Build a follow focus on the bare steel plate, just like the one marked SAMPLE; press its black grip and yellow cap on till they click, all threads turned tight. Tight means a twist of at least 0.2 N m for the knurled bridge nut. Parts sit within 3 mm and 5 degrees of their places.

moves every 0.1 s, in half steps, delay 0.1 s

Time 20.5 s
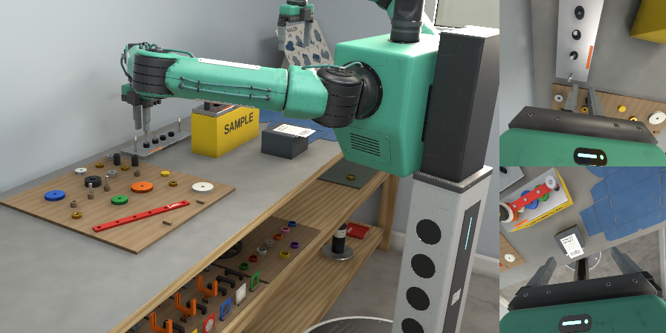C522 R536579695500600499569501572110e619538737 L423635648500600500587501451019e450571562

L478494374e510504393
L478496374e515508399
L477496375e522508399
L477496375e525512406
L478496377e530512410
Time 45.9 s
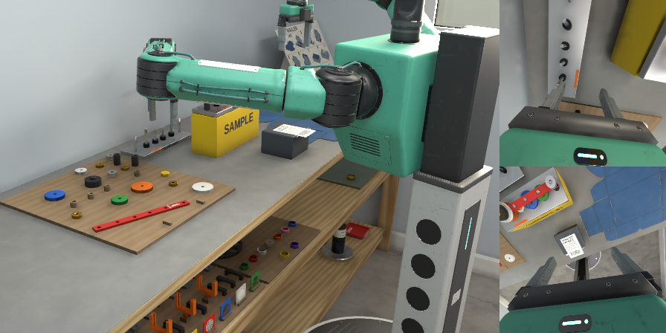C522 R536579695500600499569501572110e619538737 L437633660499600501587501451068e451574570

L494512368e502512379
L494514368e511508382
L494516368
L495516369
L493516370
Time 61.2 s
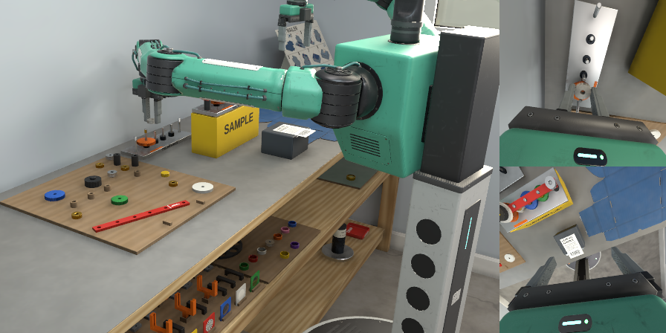C522 R536579695500600499569501572110e619539737 L428637676500600500587500451030e454576585

L504524502
hold
hold
hold
L502498499
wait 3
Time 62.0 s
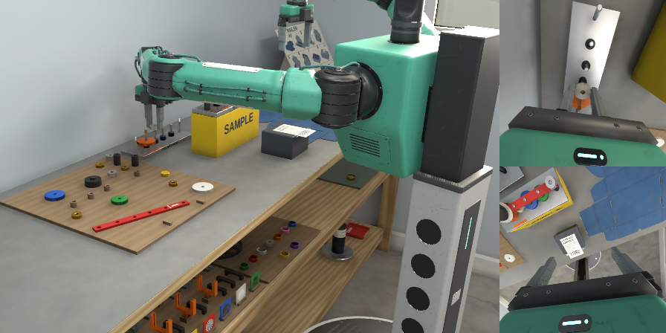C522 R536579695500600499570501572110e619539737 L428642677500600500587500451030e454579587

hold
hold
L502498496
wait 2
L502498499
hold
L502500499
L503502500
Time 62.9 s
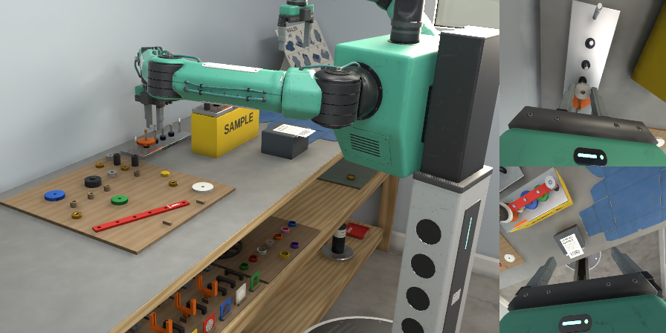C522 R536579695500600499569501572110e619539737 L428642677500600500587500451030e454579587

L503506500
L503508500
L503508500
L502508499
L502508499
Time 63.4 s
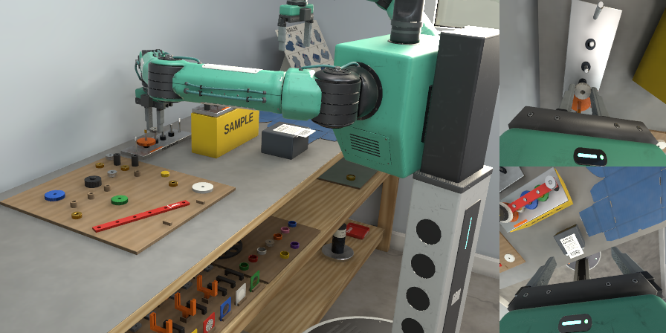C522 R536579695500600499569501572110e619539737 L429645677500600500587500451030e454580587

L502508499
L503510500
L502510499
L502508499
L502508499
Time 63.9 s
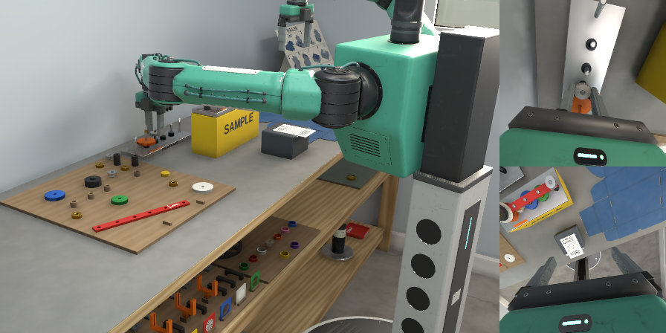C522 R536579695500600499569501572110e619539737 L428648677500600500587500451030e454582588

L503508498
L502508499
L502508499
L502508499
L500506497
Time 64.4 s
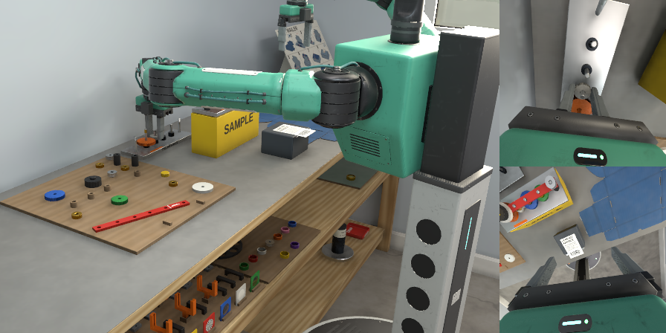C522 R536579695500600499569501572110e619539737 L429651677500600500587500450030e454583588

L502504499
hold
hold
L502502499500500500510
hold
hold
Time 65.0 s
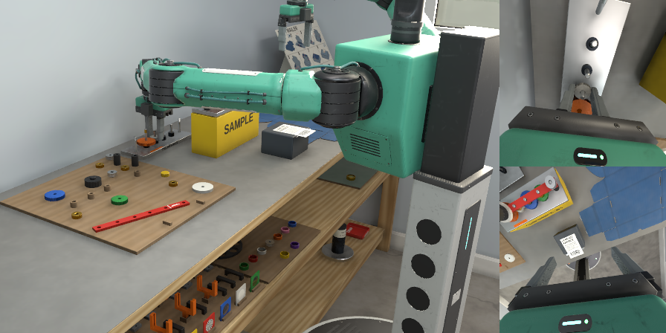C522 R536579695500600499569501572110e619539737 L428651677500600500587500450036e454584588

L503498498
L503494498
L503486498
L500476497e500484507
L496458488
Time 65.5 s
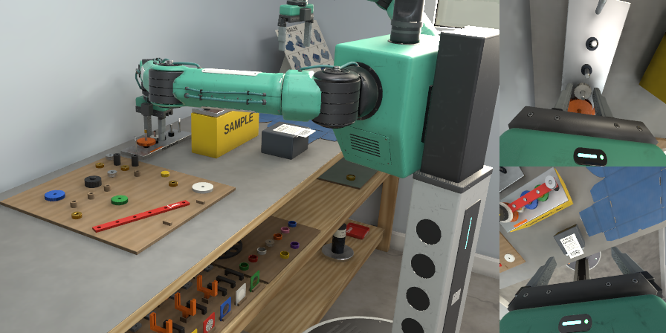C522 R536579695500600500569501572110e619539737 L429651677500600500587500450040e454583587

L491442474500500500519
L475444439
L458458407
L449474388e484488415
L448488387e490494410
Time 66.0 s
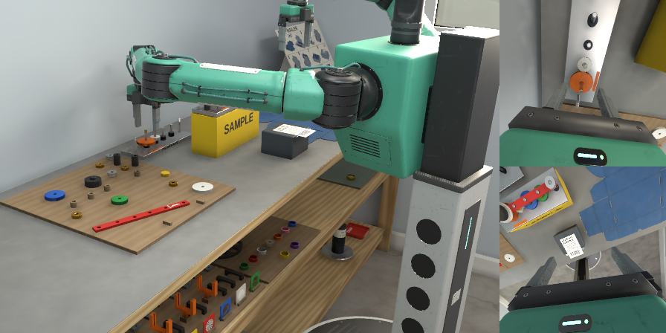C522 R536579695500600499569501572110e619539737 L423639665500600500587500451059e451577575

L448496387e496498411
L448500384
L448500384
L449504385
L449506385e509506431
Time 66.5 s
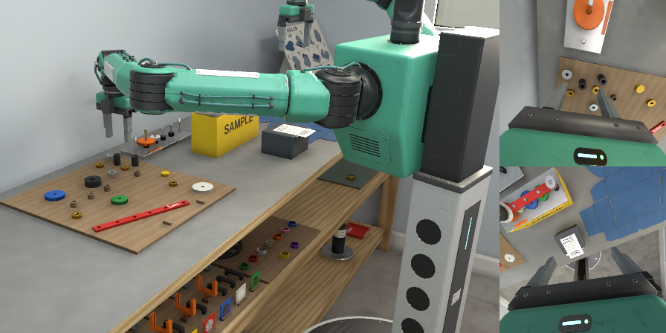C522 R536579695500600499570501572110e619539737 L408638633500600500587500451059e450577549

L448508387e512500436
L448508387
L449506385
L449506385
L449508388
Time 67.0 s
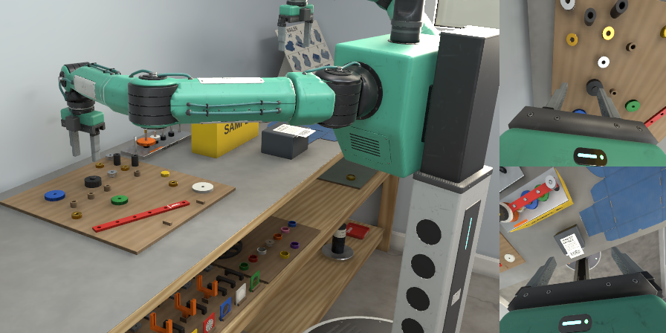C522 R536579695500600499569501572110e619538737 L393640601501600500587500450059e454578530

L456512401e510504473
L465520419e510502483
L478528447
L490530473
L497518490
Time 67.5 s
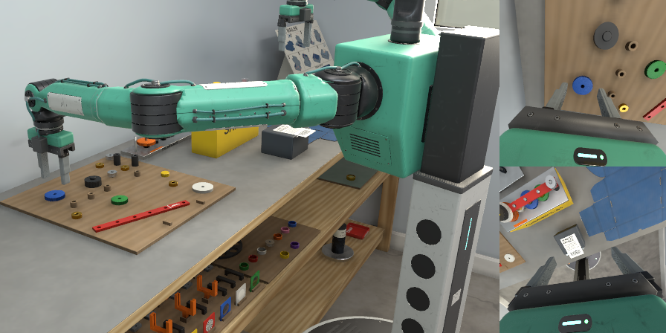C522 R536579695500600500570501572110e619539737 L381646577501600500587499450059e456580522

L500506497
hold
hold
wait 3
L506496501
hold
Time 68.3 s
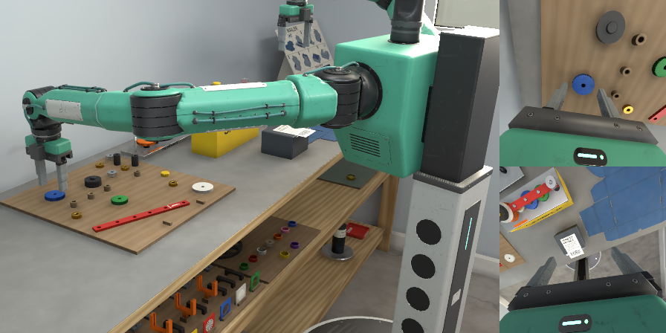C522 R536579695500600500569501572110e619539737 L380649575501600500587499451059e456581522

hold
L503496500
hold
L503498500
L503510500
L504522499
L503526498
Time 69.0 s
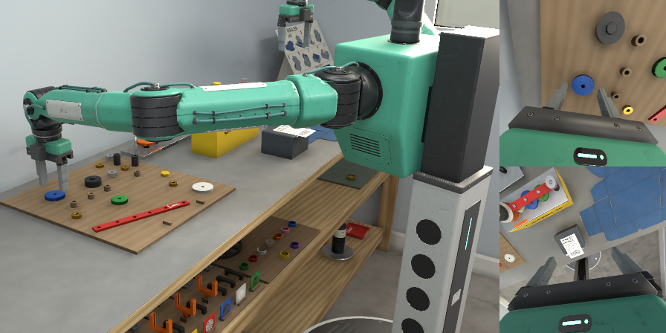C522 R536579695500600500569501572110e619539737 L381650575501600500587500450059e456582522

L502522499
L503512500
L504502499500500503460
L503498500500500503460
L503496500500500500460
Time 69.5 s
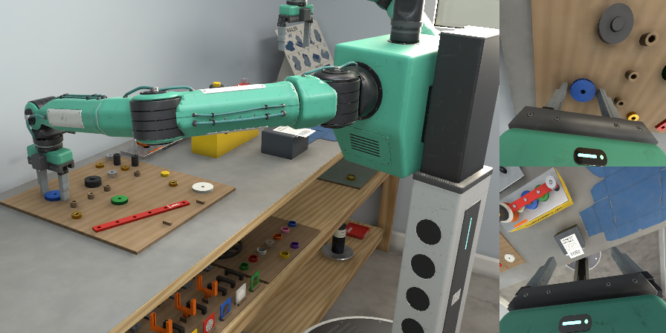C522 R536579695500600500569501572110e619539737 L381655575500600500587500450054e456583522

L503496500500500500490
L504492502500500500490
L506472508500500500490
L513450520
L531444554
